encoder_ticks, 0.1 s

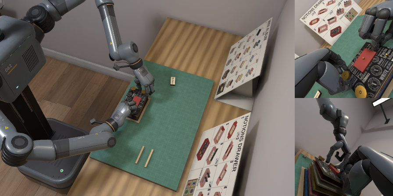R joints 72 41 -93 77 -128 -34 -149, 571 112 90, 27 76 -59, 20 55 81, 0, tips 23 44 80, 23 37 118, 6 44 75, -13 41 66. L joints 90 82 -112 119 53 -30 59, 585 217 93, 0 1 -100, -94 35 1, 29, tips 17 -24 124, 26 -69 124, 6 -70 125, -13 -40 67. Torso joints 632. Base. Camera 920 -566 1205, -22 55 -81, 93 38 0
2866,2518,986,2926,587,1665,352,0,23,44,80,23,37,118,6,44,75,-13,41,66,3074,2980,776,3401,2648,1703,2720,29,17,-24,124,26,-69,124,6,-70,125,-13,-40,67,632,0,0,2048

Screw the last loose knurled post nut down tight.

2863,2508,989,2919,588,1668,348,0,23,45,80,24,45,122,6,44,75,-13,41,66,3073,2981,776,3400,2648,1706,2719,12,17,-34,124,25,-61,125,6,-61,125,-13,-40,67,632,0,0,2048
